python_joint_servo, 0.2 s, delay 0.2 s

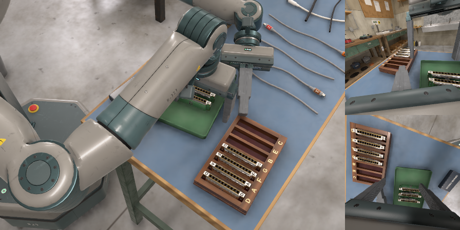R joints 78 38 -68 95 82 -97 -11, 659 -199 68, 6 12 -99, -91 41 0, 118. L joints 66 0 -57 37 120 -63 97, 763 -184 38, -4 -95 -31, -100 5 -1, 0. Torso joints 647. Camera 627 -688 745, -4 56 -83, 100 7 0
right.servo_j([1.353, 0.657, -1.190, 1.660, 1.435, -1.689, -0.193])
right.gripper.move(0.118)
left.servo_j([1.147, -0.002, -0.993, 0.651, 2.095, -1.096, 1.700])
left.gripper.move(0.000)
torso.move(0.647)

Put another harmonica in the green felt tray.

right.servo_j([1.369, 0.747, -1.182, 1.463, 1.438, -1.669, -0.430])
left.servo_j([1.148, -0.004, -0.998, 0.643, 2.090, -1.097, 1.700])
